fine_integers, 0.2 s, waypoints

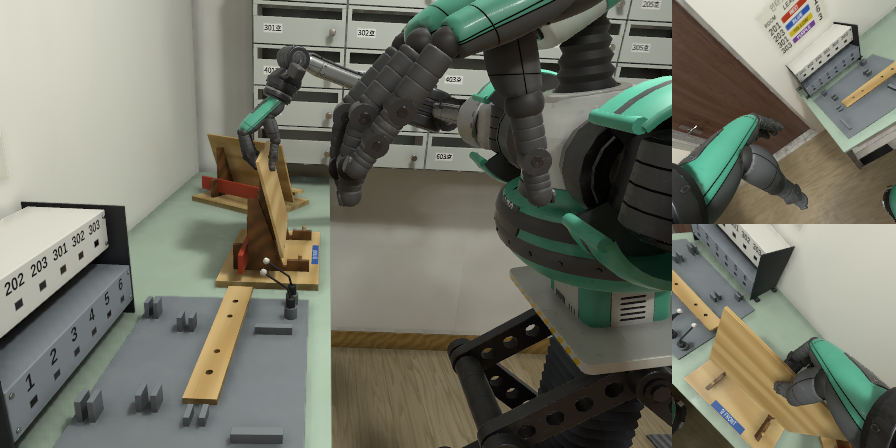R 531 -333 211, -24 1 -97, 93 29 -23, 1, tips 16 39 124, 22 56 126, 5 53 126, -12 49 122, -28 51 109. L 315 344 355, -1 0 -100, -100 -1 1, 96, tips 15 12 123, 21 -106 124, 4 -106 125, -13 -107 122, -28 -104 102. Base. Camera 382 631 423, 0 -95 -32, -100 -2 5
53077,-33266,21069,-17455,-23560,2046,59,1590,3856,12423,2175,5559,12553,463,5271,12567,-1234,4933,12162,-2758,5062,10916,31536,34364,35498,22281,-22090,-50,9600,1509,1201,12308,2106,-10570,12422,400,-10625,12528,-1251,-10687,12156,-2812,-10443,10218,0,0,0

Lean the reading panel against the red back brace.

53070,-33280,20345,-17495,-23571,2071,0,1498,5667,11718,2051,4410,12057,466,4799,12318,-1238,4711,12113,-2769,5089,10911,31545,34434,35485,22277,-22079,-53,9600,1509,1201,12308,2106,-10570,12422,400,-10625,12528,-1251,-10687,12156,-2812,-10443,10218,4,-2,-1
